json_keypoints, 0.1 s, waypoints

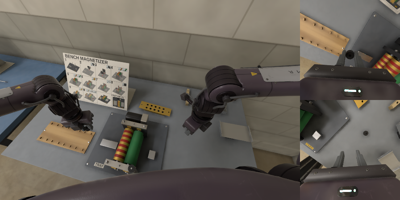R 316 -212 1001, 0 1 -100, 54 -84 0, 36. L 405 269 942, 0 0 -100, 4 -100 0, 26. Base. Camera 128 -9 1511, 58 -7 -81, -12 -99 0
{"right": {"points": [315.9, -212.5, 1121.3, 300.7, -188.2, 1001.4, 331.2, -235.5, 1001.2]}, "left": {"points": [405.2, 269.0, 1061.9, 406.0, 246.2, 941.9, 404.4, 292.0, 941.9]}, "base": [0.0, 0.0, 0.000]}

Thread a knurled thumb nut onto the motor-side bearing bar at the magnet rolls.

{"right": {"points": [315.5, -212.2, 1121.2, 300.3, -187.9, 1001.3, 330.8, -235.2, 1001.1]}, "left": {"points": [404.6, 269.4, 1062.0, 405.4, 247.8, 942.0, 403.9, 291.4, 942.1]}, "base": [4.0, -35.4, 0.168]}
